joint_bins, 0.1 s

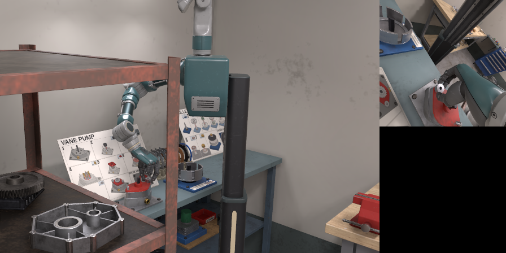R joints 73 29 -117 111 102 -62 -96, 258 -25 98, 2 0 -100, -98 19 -2, 16, tips 14 29 124, 24 61 125, 6 59 125, -10 43 55, -22 42 51. Torso joints 899. Base. Camera 49 1605 706, 3 -97 -23, -100 -3 3

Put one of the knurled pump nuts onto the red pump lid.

125 141 128 136 115 149 163 2 128 128 128 128 128 128 128 128 128 128 128 128 128 128 128 128 128 128 128
